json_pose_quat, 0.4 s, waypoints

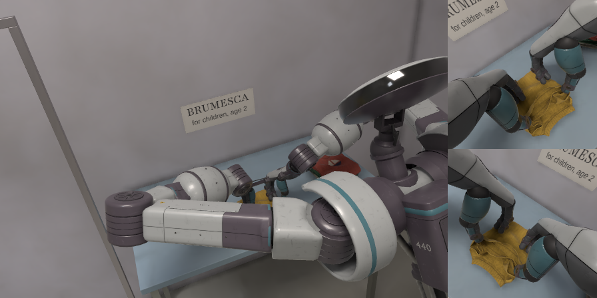R 592 53 66, -9 13 -99, 99 13 -7, 43, tips 21 26 153, 30 89 155, 6 89 154. L 602 165 66, -12 -10 -99, -95 30 8, 43, tips 22 -26 153, 30 -89 155, 6 -90 155. Base. Camera -385 609 1030, 80 -30 -53, -42 -90 -13
{"right": {"position": [0.592, 0.053, 0.066], "rotation": [0.079, -0.659, -0.748, -0.020], "gripper": 0.043, "thumb": [0.021, 0.026, 0.153], "index": [0.030, 0.089, 0.155], "middle": [0.006, 0.089, 0.154]}, "left": {"position": [0.602, 0.165, 0.066], "rotation": [0.077, 0.592, -0.802, 0.004], "gripper": 0.043, "thumb": [0.022, -0.026, 0.153], "index": [0.030, -0.089, 0.155], "middle": [0.006, -0.090, 0.155]}, "base": [0.000, 0.000, 0.000]}

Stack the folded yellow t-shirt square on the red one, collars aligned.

{"right": {"position": [0.588, 0.054, 0.066], "rotation": [0.108, -0.658, -0.745, 0.015], "gripper": 0.042, "index": [0.030, 0.090, 0.154], "middle": [0.006, 0.089, 0.155]}, "left": {"position": [0.596, 0.165, 0.067], "rotation": [0.106, 0.593, -0.797, -0.033], "middle": [0.006, -0.091, 0.155]}}
